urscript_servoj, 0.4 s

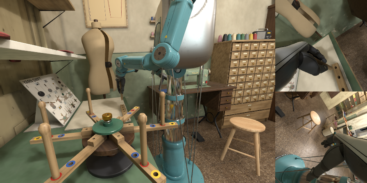R joints -30 49 -33 116 -129 81 28, 2 -254 79, 3 28 -96, -100 -4 -4, 96, tips 15 -12 123, 21 106 124, 4 106 125. L joints 15 13 -46 92 31 -58 -20, 359 -1 129, 0 0 -100, -47 89 0, 6, tips 16 -35 124, 24 -56 126, 6 -56 125. Torso joints 540. Base. Camera 232 849 329, 2 -97 -24, -100 -1 -5
servoj([-0.5316, 0.8526, -0.5824, 2.0189, -2.2446, 1.4166, 0.4920]) # right
rq_move(0) # right
set_thumb([0.015, -0.012, 0.123]) # right
set_index([0.021, 0.106, 0.124]) # right
set_middle([0.004, 0.106, 0.125]) # right
servoj([0.2656, 0.2309, -0.8016, 1.6092, 0.5475, -1.0057, -0.3563]) # left
rq_move(240) # left
set_thumb([0.016, -0.035, 0.124]) # left
set_index([0.024, -0.056, 0.126]) # left
set_middle([0.006, -0.056, 0.125]) # left
set_torso([0.540])
set_base([0.000, 0.000, 0.0000])

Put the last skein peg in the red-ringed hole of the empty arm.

servoj([0.1444, 0.4811, -0.6835, 1.9027, 0.6366, -1.0624, -0.2978]) # left
rq_move(255) # left
set_thumb([0.016, -0.047, 0.121]) # left
set_index([0.023, -0.051, 0.123]) # left
set_middle([0.005, -0.050, 0.122]) # left
set_base([0.000, 0.000, -0.0002])
